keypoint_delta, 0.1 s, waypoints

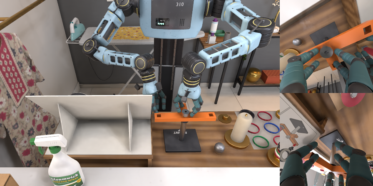R 62 628 686, 24 88 -41, 60 20 78, 42, tips 19 -29 131, 19 29 131, -19 29 131, -19 -29 131. L 186 591 643, 0 100 0, -89 1 46, 38, tips 18 27 131, 19 -27 131, -19 -27 131, -19 27 131. Base. Camera 780, -1 61 79, 100 2 0

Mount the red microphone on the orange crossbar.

R500499499503501504497500498t500500500i500500500m500500500r500499500 L482500499499500439499501562t500501500i500500500m500500500r500500500
